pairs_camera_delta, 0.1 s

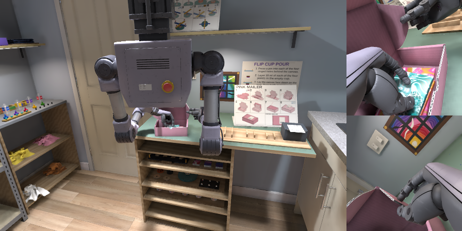R 104 -28 1419, -84 -12 53, 54 -28 79, 0, tips 13 39 124, 22 60 126, 5 45 63, -12 42 56, -28 40 51. L -23 70 1435, 32 92 23, -79 40 -47, 11, tips 14 -27 124, 22 -63 125, 5 -44 74, -11 -41 66, -27 -37 59. Base. Camera 1448, -4 -93 -36

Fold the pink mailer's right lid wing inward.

R: position x=-13 y=+1 z=-5 rotation rx=+0.2 ry=-0.4 rz=-0.6 grip=+10 thumb thumb_x=+2 thumb_y=-12 thumb_z=+0 index index_x=+1 index_y=+6 index_z=-1 middle middle_x=+0 middle_y=-1 middle_z=+7 ring ring_x=+0 ring_y=-2 ring_z=+6 little little_x=+0 little_y=-1 little_z=+4 | L: position x=+1 y=+9 z=+0 rotation rx=-0.2 ry=+0.1 rz=-0.4 grip=+2 thumb thumb_x=+1 thumb_y=+2 thumb_z=+1 index index_x=+0 index_y=+0 index_z=+0 middle middle_x=+0 middle_y=-1 middle_z=+0 ring ring_x=+0 ring_y=+0 ring_z=+0 little little_x=+0 little_y=+0 little_z=+0 | base forward=+0 left=+0 turn_left=+0.0
